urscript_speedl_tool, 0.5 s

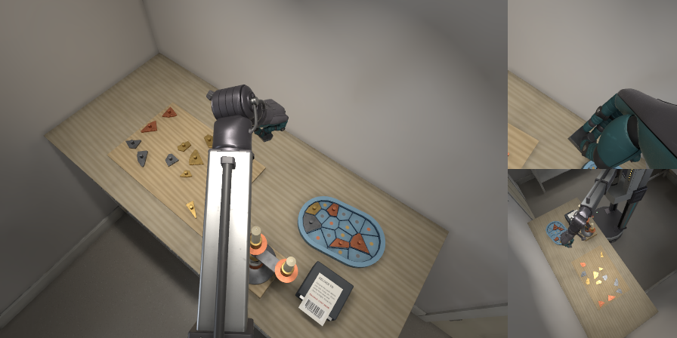R 31 639 475, 0 100 0, 70 0 72, 8, tips 15 37 122, 24 62 123, 7 59 123, -8 30 73, -17 31 65. Base. Camera 971, 1 87 49, 100 -1 0

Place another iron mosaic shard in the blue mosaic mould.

speedl(in_tool([-0.068, 0.088, 0.000, 0.00, 0.00, -0.69]), a=5)
rq_move(255)
set_thumb([0.000, 0.000, 0.000])
set_index([0.000, 0.000, 0.000])
set_middle([0.000, 0.000, 0.000])
set_ring([0.000, 0.000, 0.000])
set_little([0.000, 0.000, 0.000])
set_base([0.000, 0.000, 0.000])
